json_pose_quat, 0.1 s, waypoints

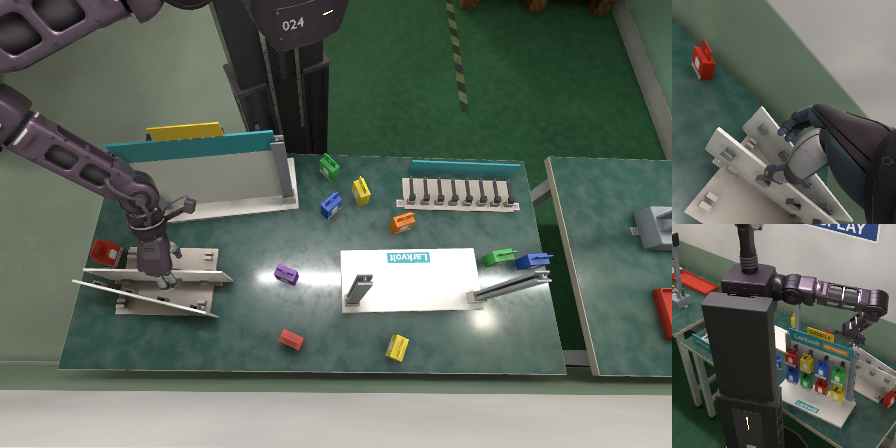R 294 -417 178, 0 0 -100, 91 -43 0, 42, tips 12 12 104, 20 66 105, 5 67 105, -9 33 55, -18 33 50. Base. Camera 584 -211 920, -29 19 -94, 45 89 4
{"arm": {"position": [0.294, -0.417, 0.178], "rotation": [0.000, 0.844, 0.536, 0.000], "gripper": 0.042, "thumb": [0.012, 0.012, 0.104], "index": [0.020, 0.066, 0.105], "middle": [0.005, 0.067, 0.105], "ring": [-0.009, 0.033, 0.055], "little": [-0.018, 0.033, 0.050]}, "base": [0.000, 0.000, 0.000]}

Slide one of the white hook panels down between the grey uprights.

{"arm": {"position": [0.294, -0.416, 0.179], "rotation": [0.002, 0.843, 0.538, -0.002], "ring": [-0.009, 0.033, 0.056]}, "base": [-0.021, -0.041, -0.035]}
